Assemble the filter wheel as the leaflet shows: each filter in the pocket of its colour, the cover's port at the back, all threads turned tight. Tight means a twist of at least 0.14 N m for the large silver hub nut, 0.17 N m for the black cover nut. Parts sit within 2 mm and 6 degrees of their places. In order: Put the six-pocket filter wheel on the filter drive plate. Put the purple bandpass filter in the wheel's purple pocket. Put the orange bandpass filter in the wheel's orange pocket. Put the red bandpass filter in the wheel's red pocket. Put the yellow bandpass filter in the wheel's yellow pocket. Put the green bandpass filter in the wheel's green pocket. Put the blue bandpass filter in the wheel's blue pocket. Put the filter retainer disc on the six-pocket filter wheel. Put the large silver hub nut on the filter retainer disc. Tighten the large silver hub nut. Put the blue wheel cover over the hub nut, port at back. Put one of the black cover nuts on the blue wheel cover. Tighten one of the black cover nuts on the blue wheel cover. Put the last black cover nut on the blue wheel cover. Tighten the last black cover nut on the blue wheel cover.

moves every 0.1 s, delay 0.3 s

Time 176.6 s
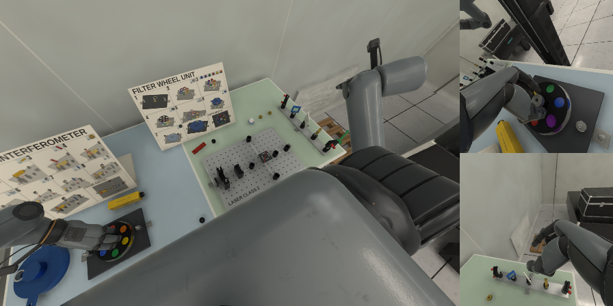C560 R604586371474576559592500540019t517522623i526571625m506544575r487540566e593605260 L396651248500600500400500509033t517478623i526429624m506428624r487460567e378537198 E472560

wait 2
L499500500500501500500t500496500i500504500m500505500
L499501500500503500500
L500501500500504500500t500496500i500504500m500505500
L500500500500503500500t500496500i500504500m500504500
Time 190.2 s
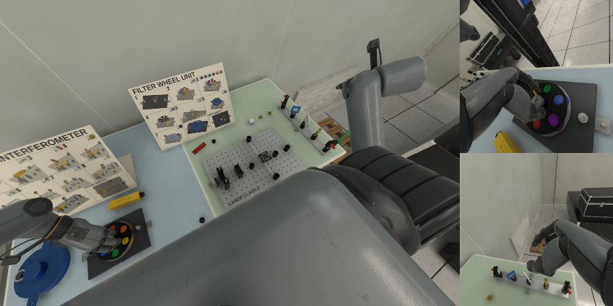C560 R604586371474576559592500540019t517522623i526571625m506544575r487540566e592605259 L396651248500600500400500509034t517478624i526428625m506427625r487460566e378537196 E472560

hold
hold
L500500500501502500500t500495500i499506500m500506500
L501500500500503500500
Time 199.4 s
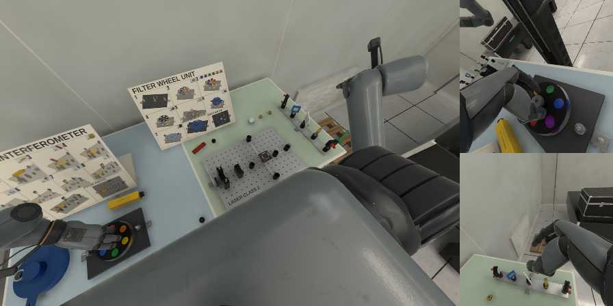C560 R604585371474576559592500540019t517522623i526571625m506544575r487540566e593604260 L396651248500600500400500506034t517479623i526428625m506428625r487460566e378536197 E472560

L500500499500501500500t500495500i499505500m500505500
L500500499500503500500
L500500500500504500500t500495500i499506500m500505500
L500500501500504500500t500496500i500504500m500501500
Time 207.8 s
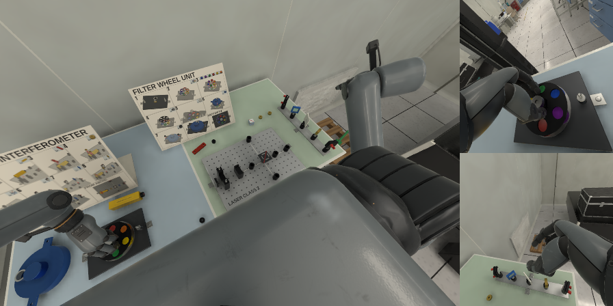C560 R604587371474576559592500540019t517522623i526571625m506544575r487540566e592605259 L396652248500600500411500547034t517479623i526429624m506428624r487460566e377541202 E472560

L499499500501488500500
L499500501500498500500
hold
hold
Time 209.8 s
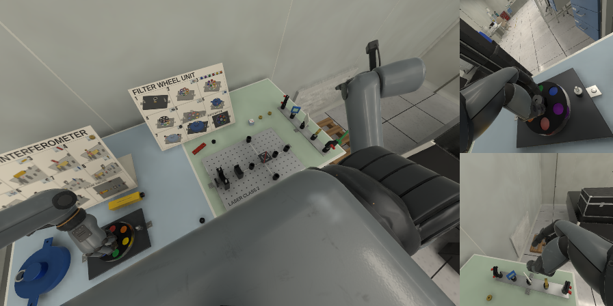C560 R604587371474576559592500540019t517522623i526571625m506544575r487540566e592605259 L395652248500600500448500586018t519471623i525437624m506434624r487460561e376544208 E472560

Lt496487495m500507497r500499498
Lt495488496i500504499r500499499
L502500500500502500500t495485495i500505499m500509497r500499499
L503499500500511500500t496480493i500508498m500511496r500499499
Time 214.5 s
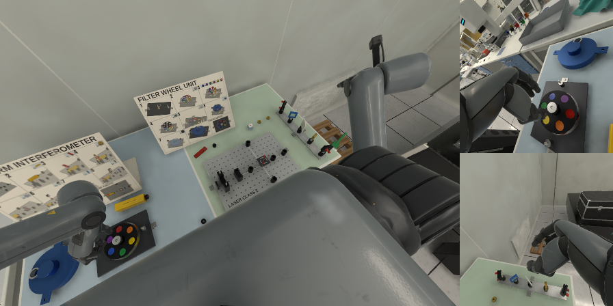C560 R604584371474576559592500540019t517522623i526571625m506544575r487540566e593603261 L396644248502600500531500595038t517481623i526426624m506426625r487460567e376541210 E472560

hold
hold
hold
hold
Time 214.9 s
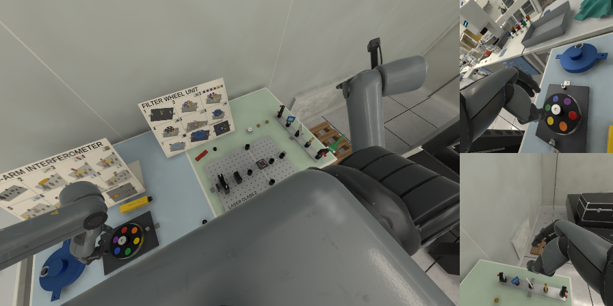C560 R604586371474577559592500540019t517522623i526571625m506544575r487540566e592605259 L396647249502600499531500595038t517481623i526426624m506426625r487460567e376543211 E472560

E501500
E510499
E531497
E559495
E589493
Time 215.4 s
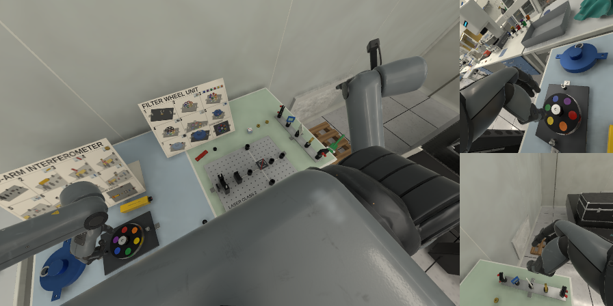C560 R604586371474576559592500540019t517522623i526571625m506544575r487540566e593605259 L396646249502600499531500595038t517481623i526426624m506426625r487460567e375543211 E472560

E616490
E638488
E653487
E661487
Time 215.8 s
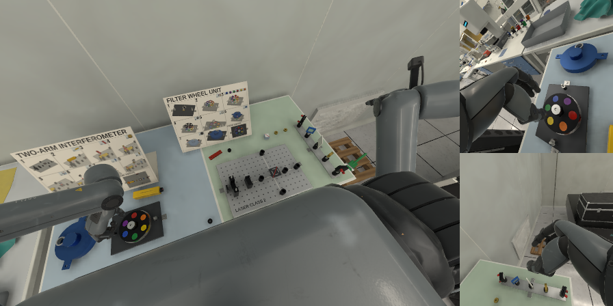C559 R637586338491576564599500514019t517522623i526571625m506544575r487540566e596605233 L404647276502600499555500583038t517481623i526426624m506426625r487460567e374544245 E487559

E660487
E652488
E636489
E612491
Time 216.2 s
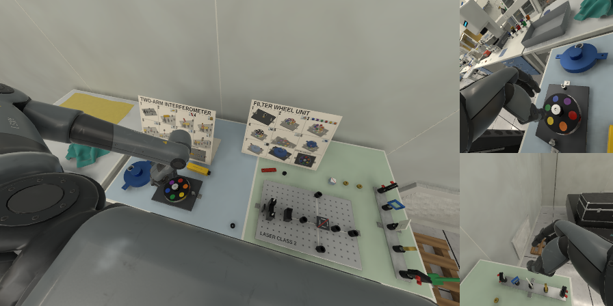C556 R673587231532576556586500450019t517522623i526571625m506544575r487540566e576606174 L451648325501600498595500532038t517481623i526426624m506426625r487460567e408545320 E525556

E584493
E551496
hold
hold
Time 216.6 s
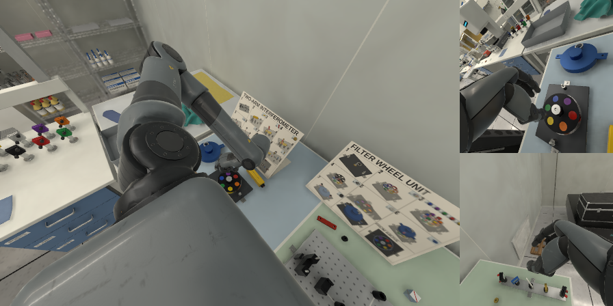C553 R644588137557576529545500411019t517522623i526571625m506544575r487540566e532607141 L510649337500600498597500475038t517481623i526426624m506426625r487460567e471545355 E559553

hold
hold
hold
hold
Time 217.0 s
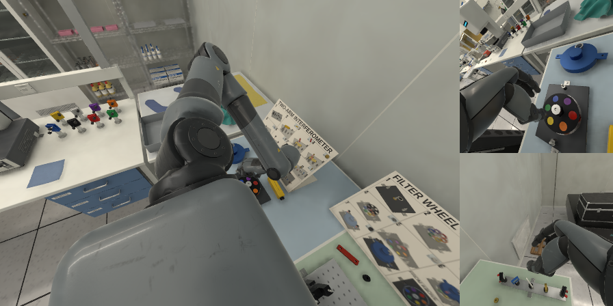C553 R631588119561576522533500406019t517522623i526571625m506544575r487540566e520607138 L523649335499600498593500462038t517481623i526426624m506426625r487460567e487546358 E566553

hold
Lt500502501i500497501m500502499
Lt499511501i501487502m500515490
Lt500522501i502478502m500525474
Lt500526498i502477499m500527460
Lt501522497i502481497m500515463
Lm500506480
Lm500501490
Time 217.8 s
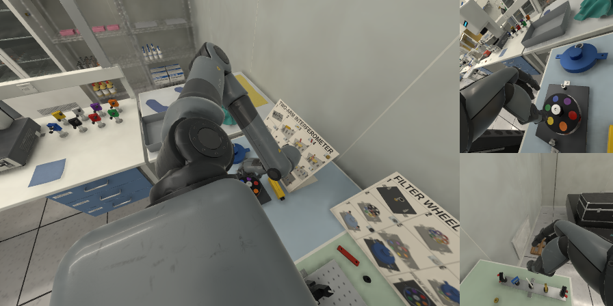C553 R631588119561576522533500406019t517522623i526571625m506544575r487540566e520607138 L523649335499600498593500462052t516496625i528408627m506447607r487460567e487546358 E566553

hold
Lt500499500i500501500
L497503509503500499500t499493502i499507501
L493506521506500497500t500489502i499511501
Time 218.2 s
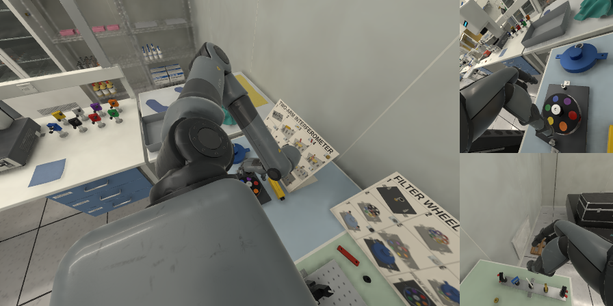C553 R631588119561576522533500406019t517522623i526571625m506544575r487540566e520607138 L523649335499600498593500462070t517513622i529396624m506457577r487460567e487546358 E566553

L488511533510500495500t500485501i499509499m500499499
L486514542513500493500t500487500
L484515546514500492500t500490500i500505499
L484515547514499492500t500498500i500502500
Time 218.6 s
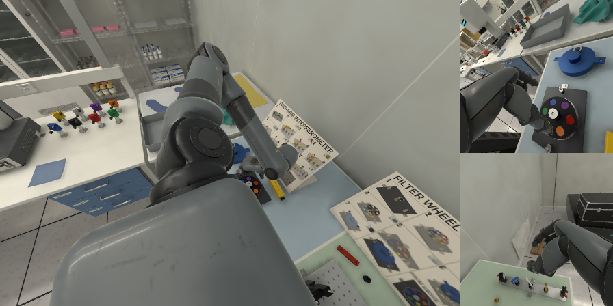C553 R631588119561576522533500406019t517522623i526571625m506544575r487540566e520607138 L521651341502600504593500462056t517505624i528407627m506457576r487460567e483545358 E566553

L484516547515499492500t500490500i499512500m500500499r500500498
L485516547515500491500t500498500i500503500m500500501r500501500
L485516547515500491500t500493500i500506500m500501500r500500499
L485516546514500492500t500502500i500498500m500500501r500500501
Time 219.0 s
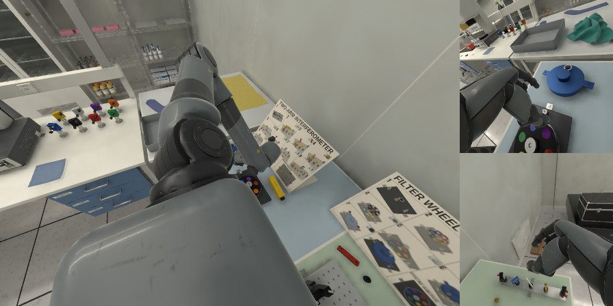C553 R631588119561576522533500406019t517522623i526571625m506544575r487540566e520607138 L515657362513596525593497463043t517494624i527412625m506456575r487460567e477546357 E566553

L488517534511500494500
L493517521507500496500
L497511509
L499504502i500499500
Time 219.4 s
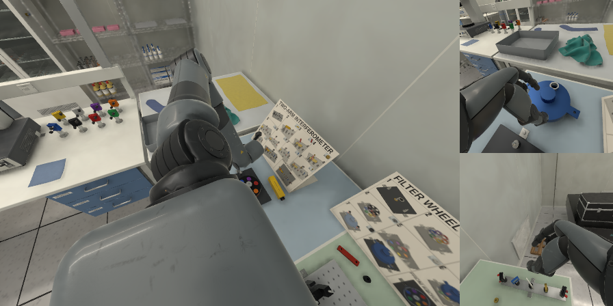C553 R631588119561576522533500406019t517522623i526571625m506544575r487540566e520607138 L509664382523587544592494462036t517489624i527418625m506456575r487460566e475550357 E566553

L500500500501500500500
hold
hold
L496506505
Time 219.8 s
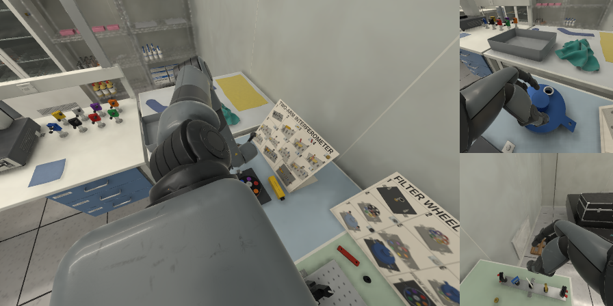C553 R631588119561576522533500406019t517522623i526571625m506544575r487540566e520607138 L508668386525584548592494462038t517491624i527416625m506456575r487460567e475552357 E566553

L492512512
L492515511e505508500
L495515506e506508500
L498514503e508509500
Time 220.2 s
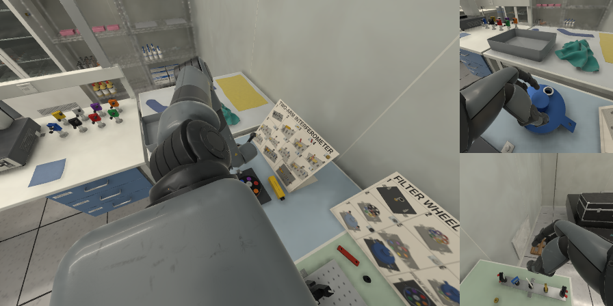C553 R631588119561576522533500406019t517522623i526571625m506544575r487540566e520607138 L507670388525584548592494462039t517491624i527416625m506456575r487460567e476554357 E566553

L499513501e507509500
L501508499e502508499
L499503499500499500500e499504499
L499500500e501499500
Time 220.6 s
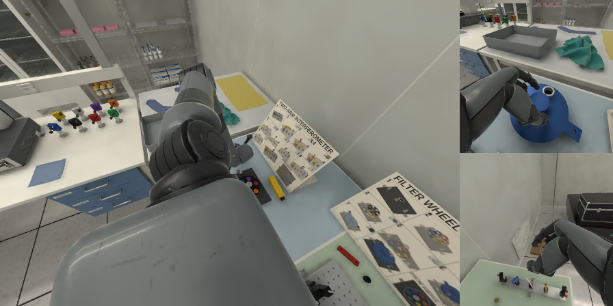C553 R631588119561576522533500406019t517522623i526571625m506544575r487540566e520607138 L505676390525584548592494462039t517491624i527416625m506456575r487460567e479558357 E566553

hold
hold
hold
hold
